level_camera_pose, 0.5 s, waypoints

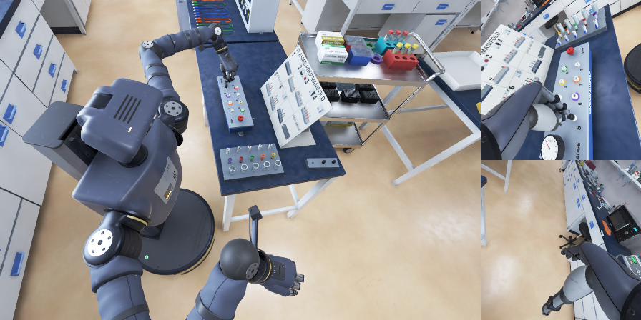R 145 629 39, 0 100 0, 98 0 -18, 96, tips 15 -12 123, 21 106 124, 4 106 125, -13 107 122, -28 104 102. L 1 761 922, 1 100 1, -69 0 72, 0, tips 15 -45 123, 24 -48 125, 6 -46 123, -10 -43 56, -22 -42 51. Base. Camera 1663, 8 86 51, 100 -9 0
R536657260500600500598500482096t500500500i500500500m500500500r500500500l500500500 L500690480501600501431500572000t500500500i500500500m500500500r500500500l500500500 B500500500

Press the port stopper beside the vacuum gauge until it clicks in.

R536657259500600500598500482096 L500689480501600501431500572000t504474486i495514494m499510494
